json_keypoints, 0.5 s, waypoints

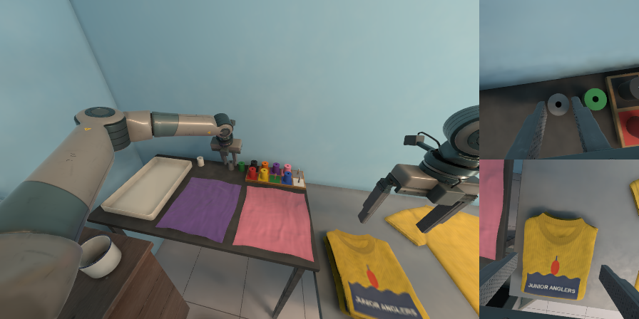R 457 -324 1009, 0 0 -100, 1 -100 0, 128. L 768 191 897, 37 0 -93, -1 -100 0, 40. Base. Head 11 36. Camera 142 16 1382, 79 16 -58, 20 -98 0
{"right": {"points": [456.7, -324.5, 1128.5, 456.1, -250.1, 1008.8, 457.4, -398.1, 1008.3]}, "left": {"points": [723.9, 191.1, 1008.8, 768.1, 161.1, 897.3, 768.4, 221.0, 897.4]}, "base": [0.0, 0.0, 0.000], "head": [0.200, 0.621]}

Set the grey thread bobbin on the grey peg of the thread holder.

{"left": {"points": [732.7, 192.3, 987.9, 777.2, 162.3, 876.4, 777.5, 222.3, 876.6]}, "base": [0.1, 0.1, 0.000]}
